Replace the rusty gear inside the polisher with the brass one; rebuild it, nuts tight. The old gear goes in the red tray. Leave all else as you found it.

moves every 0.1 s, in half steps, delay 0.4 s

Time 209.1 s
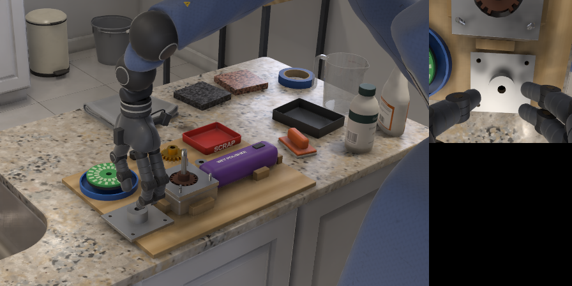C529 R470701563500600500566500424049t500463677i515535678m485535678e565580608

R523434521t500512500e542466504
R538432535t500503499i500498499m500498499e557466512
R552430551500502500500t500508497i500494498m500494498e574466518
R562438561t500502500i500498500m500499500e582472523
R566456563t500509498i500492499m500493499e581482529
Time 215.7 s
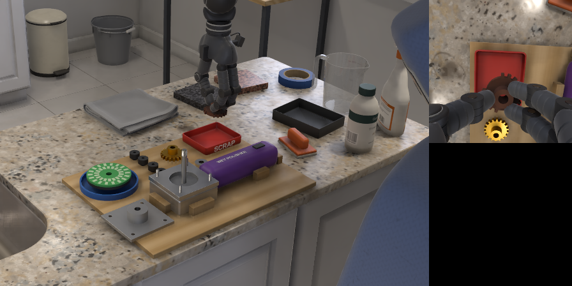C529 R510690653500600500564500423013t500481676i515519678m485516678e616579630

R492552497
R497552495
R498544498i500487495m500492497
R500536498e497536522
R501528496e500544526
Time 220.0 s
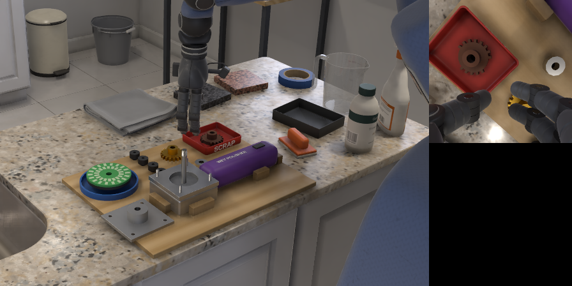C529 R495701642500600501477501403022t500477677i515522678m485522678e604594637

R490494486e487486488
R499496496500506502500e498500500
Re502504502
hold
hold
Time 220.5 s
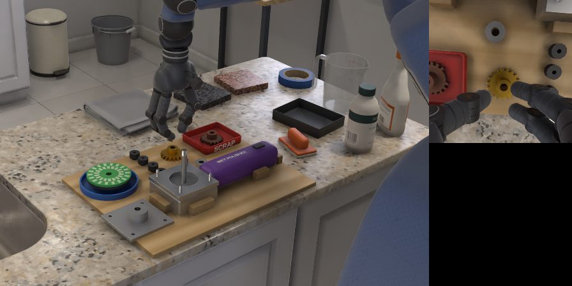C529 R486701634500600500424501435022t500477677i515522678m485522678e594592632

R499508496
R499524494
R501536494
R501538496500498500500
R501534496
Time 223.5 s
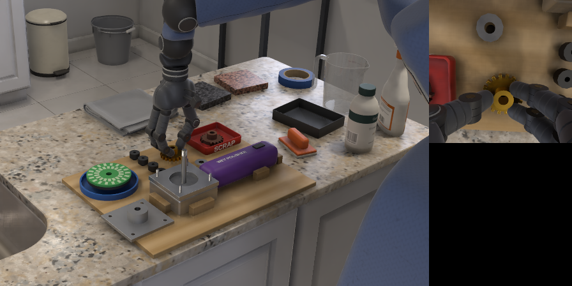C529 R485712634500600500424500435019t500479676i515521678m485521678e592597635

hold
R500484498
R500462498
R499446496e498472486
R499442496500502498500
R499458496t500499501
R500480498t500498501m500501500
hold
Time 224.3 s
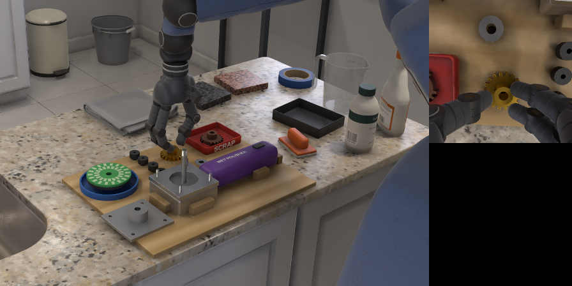C529 R486708634500600500424500435020t500479676i515522678m485521678e593596634

hold
R501512496
R499526496502500502500
R498536498
R498536498
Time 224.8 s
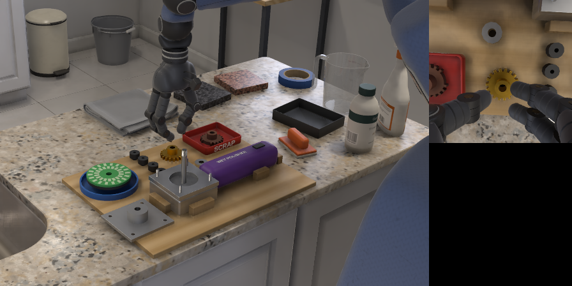C529 R485701634501600500423500436022t500477676i515522678m485522678e593591632

R499532496
R501522496
R501510496
hold
hold
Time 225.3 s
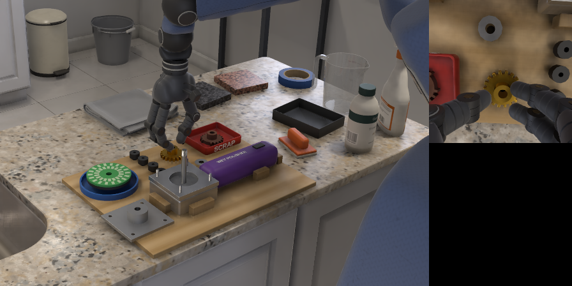C529 R485709634500600500423500436022t500477676i515522678m485522678e593595634

hold
Rt500505500i500496500m500496500
R501498496
Ri500496500
Rt500499500i500501500m500496500
Rt500503499i500498500m500499500
Rt500509497i500494498m500495498
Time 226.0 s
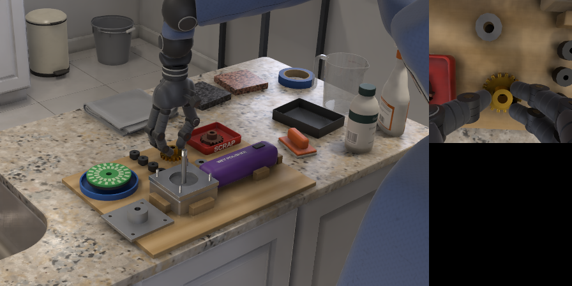C529 R485711634499600500423500436021t500477677i515521678m485522678e592597635

Rt500515495i500490497m500492497
Rt500512496i500492498m500494498
Ri500491497m500493498
R500500498
hold
Rt500511496i500490497
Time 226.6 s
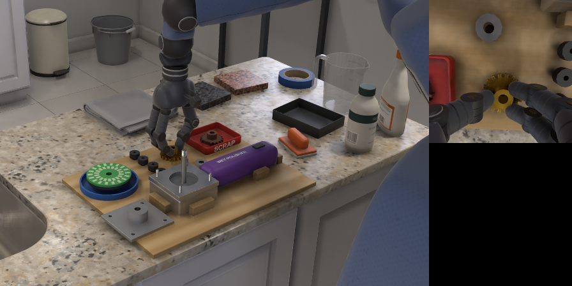C529 R485712634500600500423500436014t500481677i515519678m485517677e592597635

Rt500512495i500489496m500493497
Rt500513495i500488496m500492497
Rt500514494m500491497
R499488496
R499470496500500498500e495484489
R500448488i500487495e498472484
R502430472e503458476
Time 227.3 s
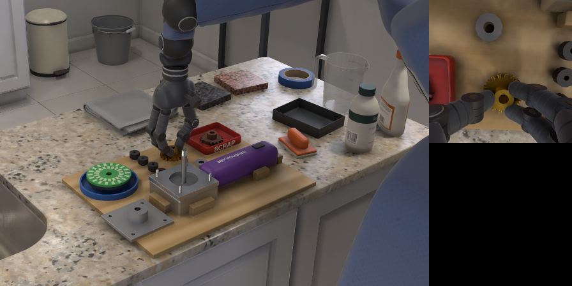C529 R485712634499600500423500436013t500482676i515519678m485517677e592597635

R505424452e505438464
R505426430e503436460
R505430416e502448468
R504434412e502462474
R504436414e502462472
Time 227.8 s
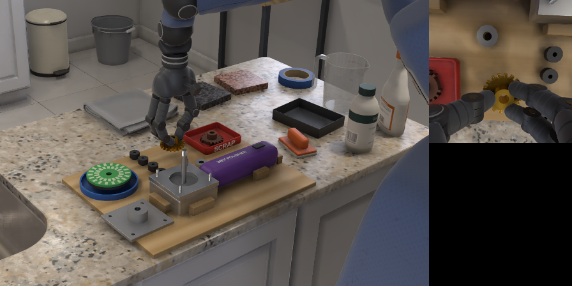C529 R486701631500600500423500436013t500482676i515519678m485516677e593591632

R504438412e502444456
R505444418e502444456
R504454424e500464470
R504470438e498486486
R502482456e497494494
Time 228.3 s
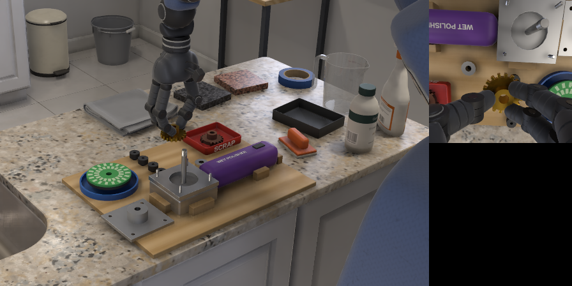C529 R487685610500600501423501436013t500482676i515519678m485516677e595577623

R502490472e496498497
R500494484e498502500
Re500504502
R501496496
hold
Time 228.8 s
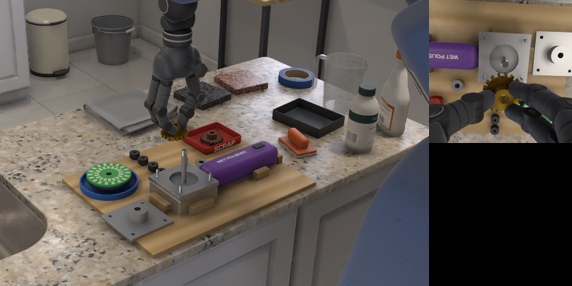C529 R488676594500600501423501436013t500482676i515519678m485516677e595567615

R507500491
R521506477498498500500
R530510470
R528514472
R517514478
R506512487
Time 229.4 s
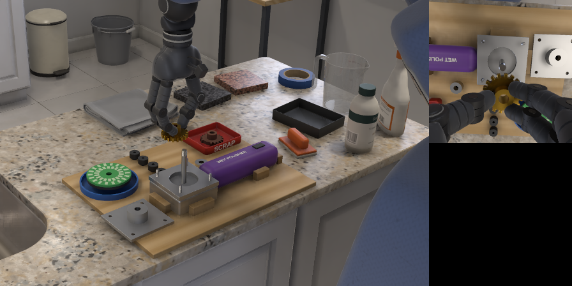C529 R488676593500600500423501436013t500482676i515519678m485516677e595567614

R501510494500500500500e499506506
R501510496e499506506
R501508496e499506506
hold
hold
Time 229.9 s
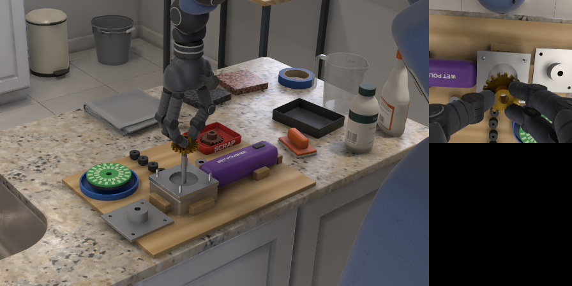C529 R494680587500600500424500435013t500482676i515519678m485516677e598569617

hold
R500508498
R500520498
R500532498
R501536496500502500500
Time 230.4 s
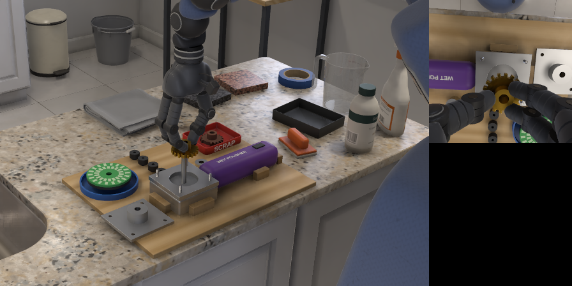C529 R494683587500600500424500435013t500482676i515519678m485516677e598570618

R501540496
R500538498e488520511
R500536498
R499532496
R501526496
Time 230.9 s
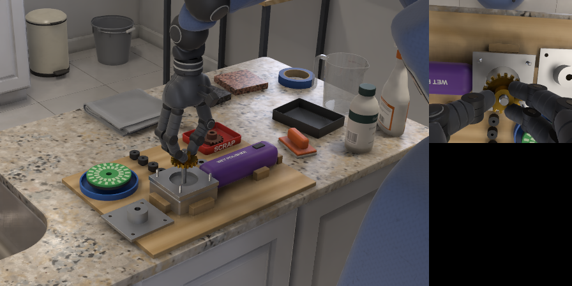C529 R494690587500600500423500436013t500482676i515519678m485516677e596573620

R500520498
R500514498
R501510496
hold
hold
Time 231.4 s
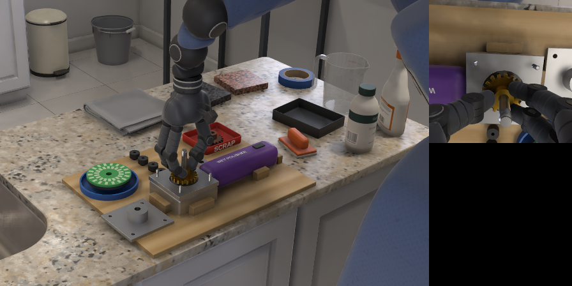C529 R494699587500600500423500436013t500482676i515519678m485516677e593578623

hold
R500498498502498500500t500506498i500493498m500496499
R500496498502496500500t500501500i500499500m500499500
Rt500498500i500501500m500501500
R501492496t500497500i500503500m500503500
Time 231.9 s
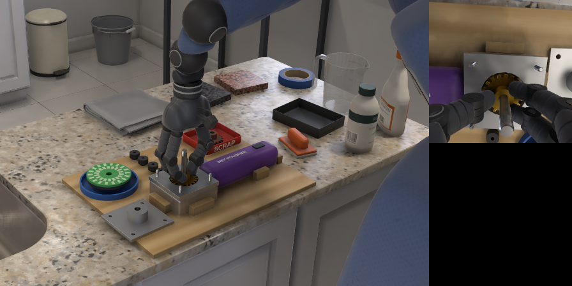C529 R494702587500600499423500436013t500482676i515519678m485516677e592580624

R501484496
R498472498
R498452498t500498500m500501500e514476488
R501432496m500502500e519466480
R501412496e523458477
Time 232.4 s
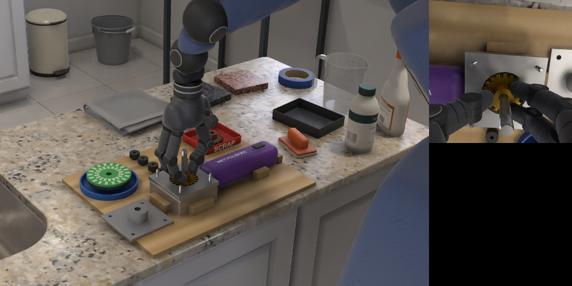C529 R494701587500600500424500435018t500479677i515522678m485519678e592579623

R501410496t500499500e521460477
R500442498m500501500e512476484
R500478498
R498498498
hold
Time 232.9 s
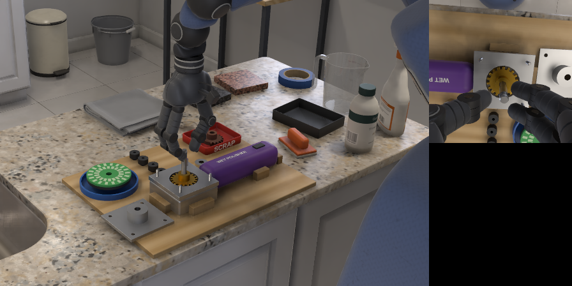C529 R494688587500600500424500435022t500477677i515523678m485521678e597572619

hold
hold
R485498480500476500500t500492500i500508500m500509500
R465498463500450500500t500487500i500512500m500513500
R445502444500426500500e443484460
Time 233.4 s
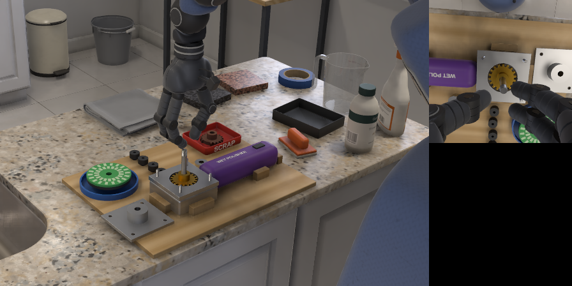C529 R494680588500600500424500435023t500477677i515523678m485522678e598568617

R436506435500410500500e434480449
R431522428502396502500m500503500e425486445
R433538428502390502500e422496449
R442554438500392502500e426506454
R452562449500400502500e435510461
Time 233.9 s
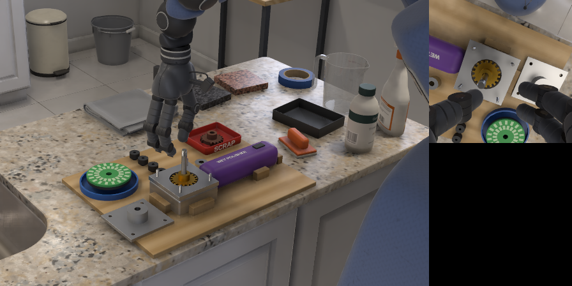C529 R486681579500600500456500410045t500465677i515533678m485533678e591566612

R470560466500416502500e451514477
R484552482500436502500e467514489
R495532493500464502500
hold
hold
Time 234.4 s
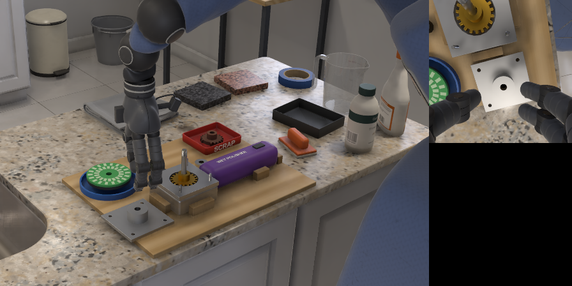C529 R471693564501600500546500411048t500464677i515534678m485535678e572564597

hold
R501514496
R501532496
R501542496500498500500
R501542496
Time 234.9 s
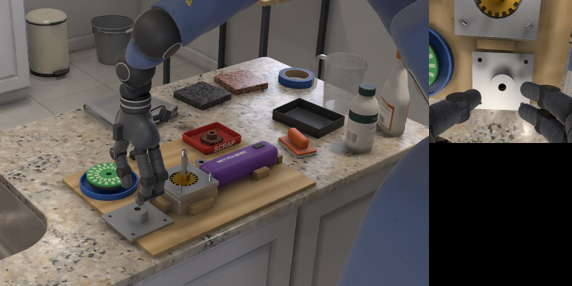C529 R470699563500600500565500424048t500464677i515534678m485535678e567566595

R501536496500498502500
R502524498
R502510498
hold
hold
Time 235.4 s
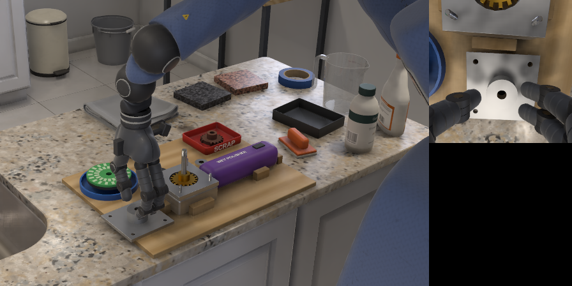C529 R470707563500600500565500424048t500464677i515534678m485535678e564570598

hold
R498500498t500505500i500494500m500495500
R498502498
R500502498t500505500
R500502498t500505500i500494500m500495500
Rt500505500i500494500m500495500
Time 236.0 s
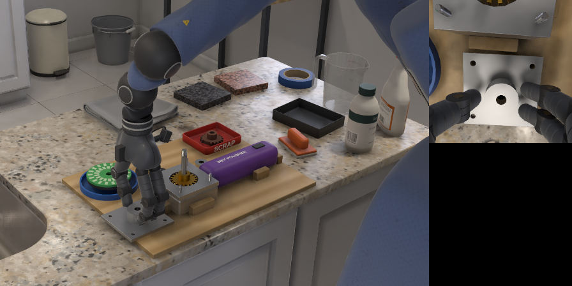C529 R470711563499600500566500424048t500464677i515534678m485535678e564572599

R500500498t500499500i500498500e495500495
R500500498t500501499i500498499m500500501
Rt500508498i500493498m500496499
Rt500516495i500488496m500491497
Rt500520494i500485496m500487496
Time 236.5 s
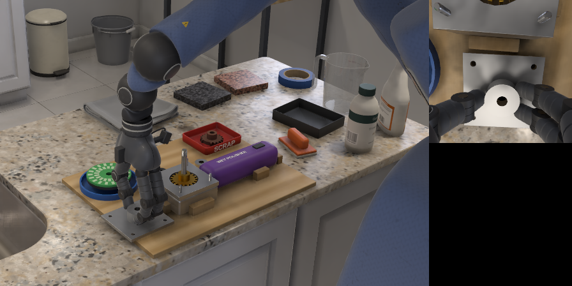C529 R470711563499600500566500424035t500470677i515527679m485528678e563573599

R501496496t500518494i500485495m500487496
R501478496m500487496
R501458496500500498500i500485495
R499440496
R499432496
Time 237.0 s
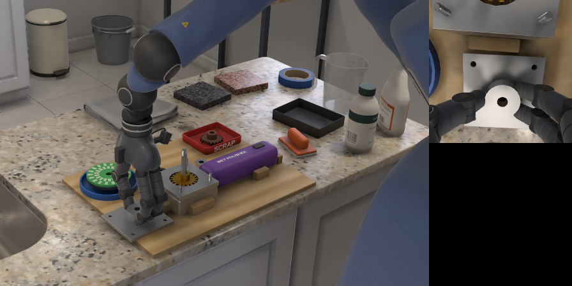C529 R470712563499600500565500424033t500472676i515527678m485527678e563572599

R498428498e521466481
R502430500e523466479
R509424507
R520420517
R536424533
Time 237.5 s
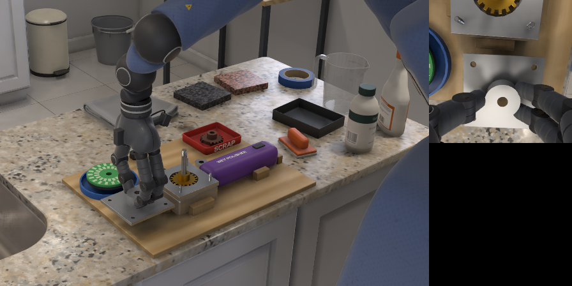C529 R470702563500600500565500424033t500472676i515527678m485527678e567567597

R550436549
R562458561500502500500e570478520
R566478565e569486526
R561492559e557494528
R550498549e545500524
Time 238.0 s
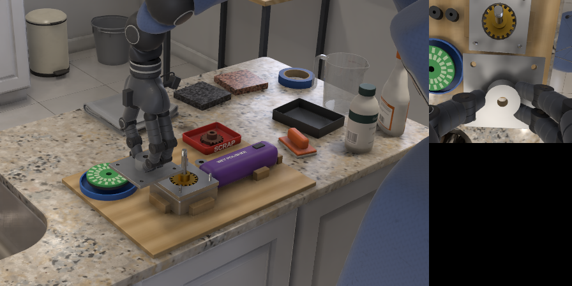C529 R476681568500600500565500424033t500472676i515527678m485527678e578558594

R536502533502502498500
R525504522
R513500510
hold
R500496498
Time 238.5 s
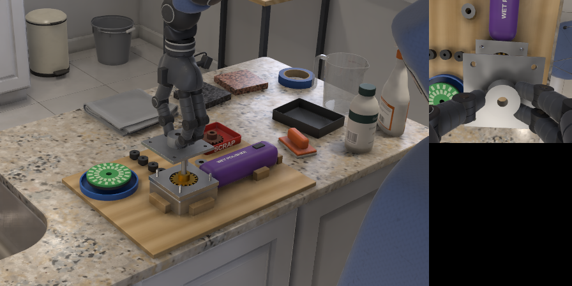C529 R491678584500600499565500424033t500472676i515527678m485527678e596554601

hold
hold
R501502496
R500508498
R500516498
R500520498
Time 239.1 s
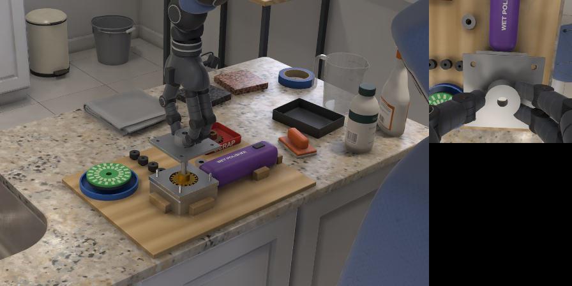C529 R493678587500600500564500423033t500472676i515527678m485527678e599554602

R501522496
R499518496
R499512496
R500508498
R500504498
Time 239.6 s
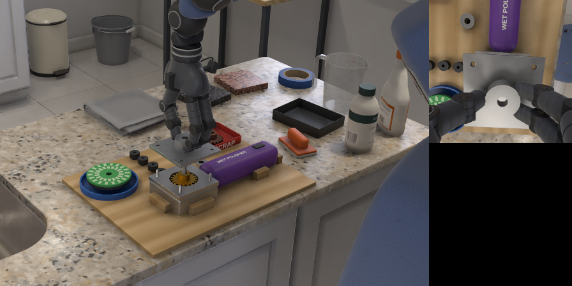C529 R493681587500600500564500423033t500472676i515527678m485527678e598556604

hold
hold
R501496496
R501498496
R501508496
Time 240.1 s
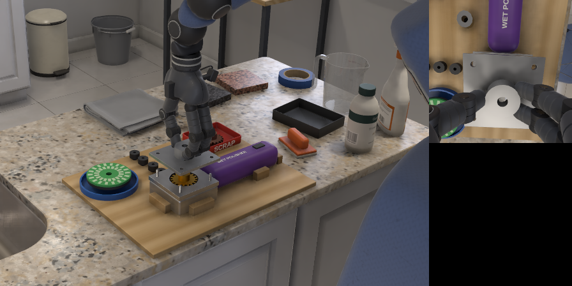C529 R493686587500600500564500423033t500472676i515527678m485527678e596558606

R501520496500502500500e490512511
R499528496e488516513
R499528496e488516513
R499530496498500502500e492520517
R501520496
R501514494497500504500i500485496m500486495
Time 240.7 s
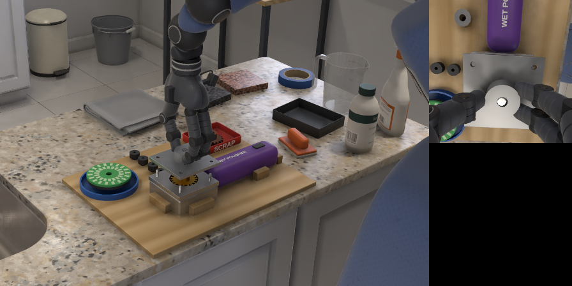C529 R493689587500600500564500423033t500471676i515527678m485527678e596559607

R501512494497500504500
R499510496497500504500
R499508496
R499506496500500500500
R499506494503500496500
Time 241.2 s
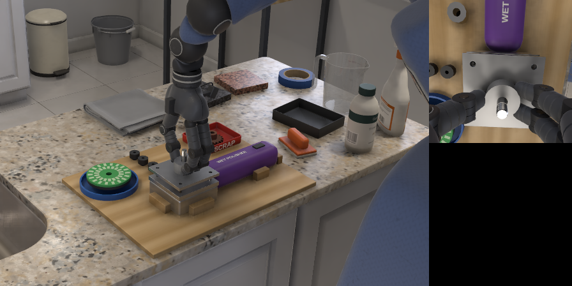C529 R493695587499600499563500423032t500471676i515526678m485527678e594562610

R499504494
R499502496503500496500
R499500496
hold
hold
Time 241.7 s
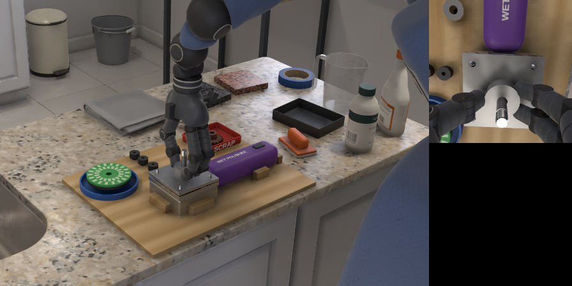C529 R493699587499600499563500423032t500471676i515526678m485526677e593564611

R500496498
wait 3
R499498496500498500500t500511497i500491498m500492498
R499498496500496500500t500502500i500498500m500499500
Rt500499500i500501500m500501500
R501496496t500498500i500502500m500503500
R501486496t500497500i500503500m500504500
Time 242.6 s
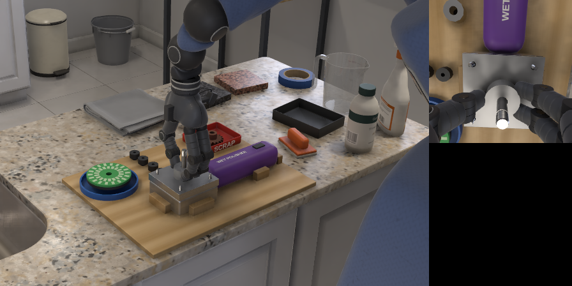C529 R493699587500600500563500423032t500471676i515526678m485526678e592564610

R501472496t500494500i500507500m500506500
R501446496t500494500
R500428498t500497500m500504500e523470479
R501444496
R499476496
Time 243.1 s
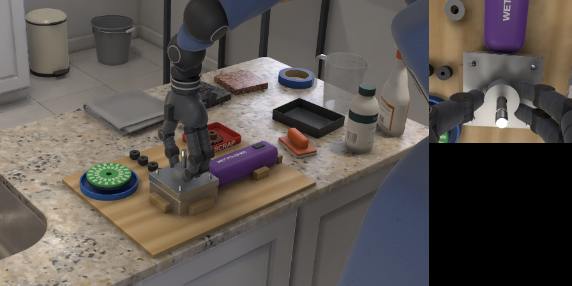C529 R493698587500600500565500424038t500468677i515529679m485529678e592564610

hold
hold
hold
hold
hold
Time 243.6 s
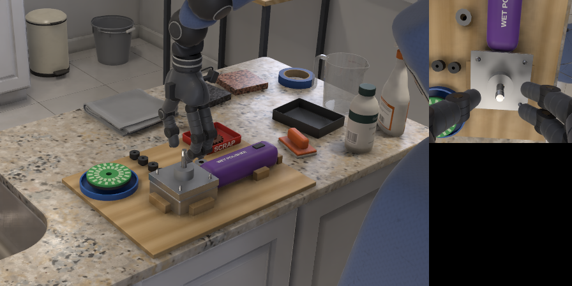C529 R493687586500600500565500424049t500464677i515535679m485535678e596558606

R503498496
R501498496
hold
hold
hold
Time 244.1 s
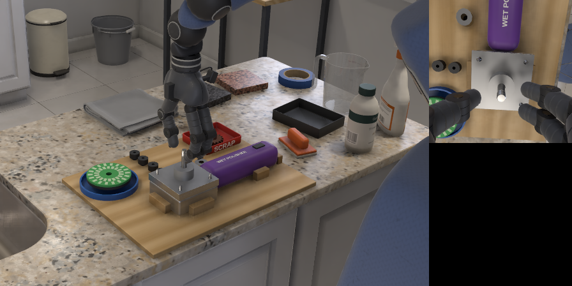C529 R493687587500600500565500424049t500464677i515535679m485535678e596558606

R495478503502476500500t500509500i500494499m500492500
R488460515502450500500t500511500m500489500e504470468
R475462533500430500500t500506500m500494500e492464453
R463480551500420500500t500505500i500495500m500495500e476476456
R455508563502412500500i500496500e460494470
R457532563502408502500i500496500e452506481
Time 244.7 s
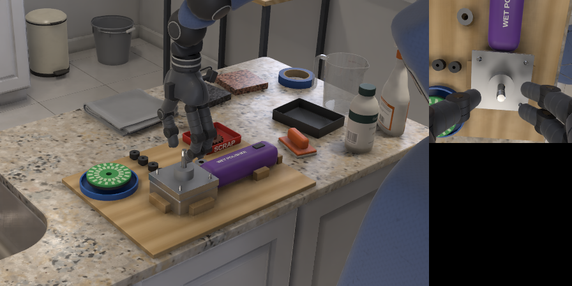C529 R493686587500600500569500428046t500465677i515534679m485534678e596557605

R462554555502404502500t500502499i500499500e445514486
R472570541502402502500t500500499i500497500m500499500e445522492
R480576526502408502500i500498500e451530505
R490570511502422502500t500499500e469546536
R498552502502444502500e487550553
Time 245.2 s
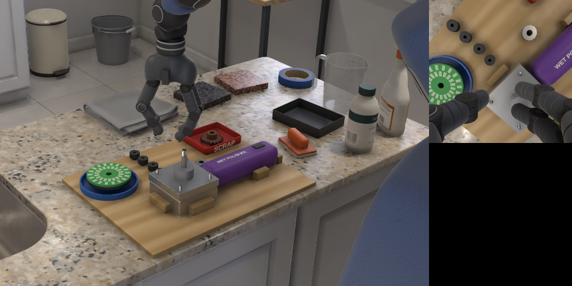C529 R485683599501600500599499484029t500474677i515527678m485525678e589552595

R502526498500472502500e497534538
Re498514514
hold
R499498494502500500500
hold
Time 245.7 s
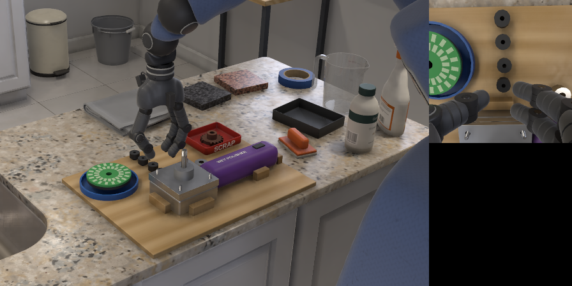C529 R479701607500600500579500561027t500474676i515524678m485524678e580560599

hold
hold
R500512498e495524525
R500528498e494544546
R502540500e493556554
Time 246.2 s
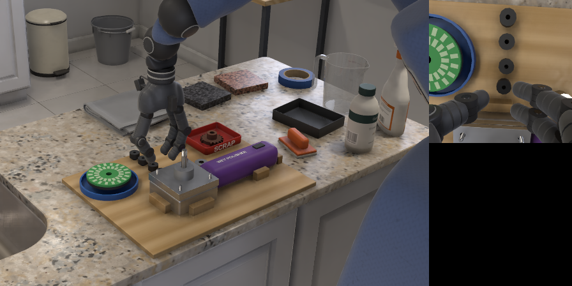C529 R479702607500600500577500564027t500474676i515524678m485524678e580561600

R502540500e493556550
R502532498e492548541
R501522496e494538529
R499510496e494524515
hold
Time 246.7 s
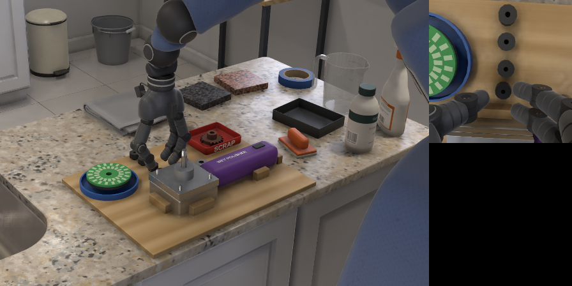C529 R479708607500600500577500564027t500474676i515524678m485524678e580568607

hold
hold
hold
hold
R500498498
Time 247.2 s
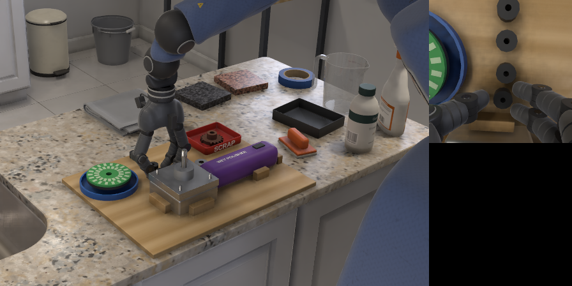C529 R479713607500600500577500564027t500474676i515524678m485524678e579575613

hold
R500498498
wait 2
R500500498t500504500i500496500m500495500e495512509
Re498520518
R501502496i500496500m500495500e499526520
Rt500504500i500496500m500495500e500524518
Rt500504500i500496500m500495500
Ri500496500m500495500
R499498496t500499500i500496500m500499500
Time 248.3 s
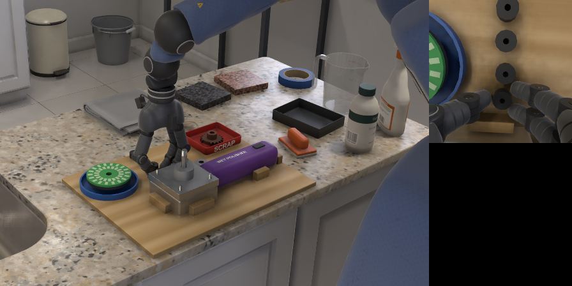C529 R479714608500600500577500564021t500478676i515521678m485520678e580576615

Ri500496500
Rt500503499i500499500m500497499
Rt500508498i500498499m500494498
Rt500507498i500499499m500495498
Rt500507498i500497498m500495498
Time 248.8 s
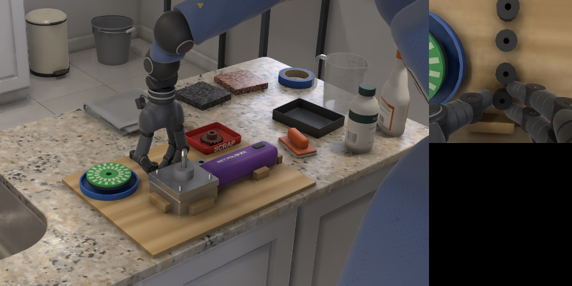C529 R479714608500600500577500564015t500479677i515517678m485517679e580578617

Ri500496498
Rm500494498
hold
R500494498t500507498
R500474498500498498500
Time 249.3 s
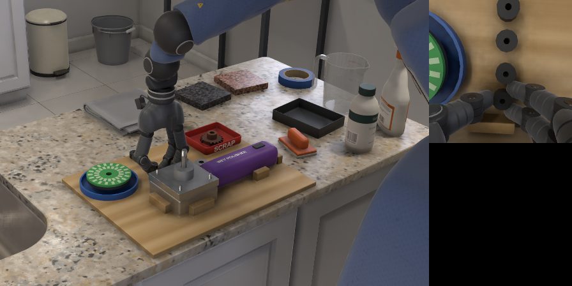C529 R479714608500600500577500564012t500481676i515517678m485516678e580578617

R500450498500490498500
R499424496500456500500
R499410492500420500500
R499402478500400500500t500507497i500495498m500493497
R501406460500392500500t500509497i500494498m500492497
R502416438500388500500e511424421
